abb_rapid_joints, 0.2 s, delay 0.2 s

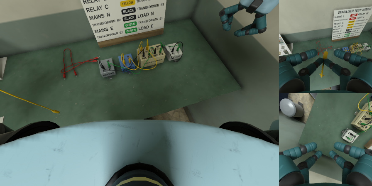R joints 88 63 -63 98 93 -115 -12, 459 -333 324, 0 0 -100, 68 73 0, 33, tips 19 -24 109, 19 24 109, -19 17 131, -19 -17 131. L joints 65 112 9 119 118 -100 123, 281 370 586, 78 6 -63, 8 -100 0, 32, tips 19 24 109, 19 -24 109, -19 -13 131, -19 3 126. Torso joints 768. Base. Head 0 68. Camera 109 -1 593, 38 0 -93, 0 -100 0
T_ROB_R: MoveAbsJ [88.4,62.9,-63.2,97.8,92.8,-115.2,-11.7], vmax, fine, tool0;
T_ROB_R: g_MoveTo 32.5;
T_ROB_R: Set_thumb [18.6,-24.3,108.9];
T_ROB_R: Set_index [18.6,24.4,109.3];
T_ROB_R: Set_middle [-18.6,16.7,131.2];
T_ROB_R: Set_ring [-18.6,-16.7,131.1];
T_ROB_L: MoveAbsJ [64.8,112.4,9.0,119.1,117.7,-100.1,123.1], vmax, fine, tool0;
T_ROB_L: g_MoveTo 32.0;
T_ROB_L: Set_thumb [18.6,23.9,109.4];
T_ROB_L: Set_index [18.6,-24.2,109.2];
T_ROB_L: Set_middle [-18.6,-13.0,130.9];
T_ROB_L: Set_ring [-18.6,3.3,126.3];
Set_torso [767.9];
Set_base [0.0,0.0,0.0];
Set_head [0.1,67.6];

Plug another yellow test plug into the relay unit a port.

T_ROB_R: MoveAbsJ [88.4,62.8,-63.3,97.6,92.7,-115.2,-11.8], vmax, fine, tool0;
T_ROB_R: Set_index [18.6,24.5,109.4];
T_ROB_R: Set_middle [-18.6,17.1,131.2];
T_ROB_R: Set_ring [-18.6,-16.7,131.2];
T_ROB_L: MoveAbsJ [87.0,102.2,-18.0,123.7,101.1,-79.0,118.1], vmax, fine, tool0;
T_ROB_L: g_MoveTo 31.9;
T_ROB_L: Set_thumb [18.6,24.0,109.5];
T_ROB_L: Set_index [18.6,-24.4,109.3];
T_ROB_L: Set_middle [-18.6,1.6,124.0];
T_ROB_L: Set_ring [-18.6,-11.0,117.9];
Set_base [0.0,0.1,0.0];
Set_head [0.0,67.6];
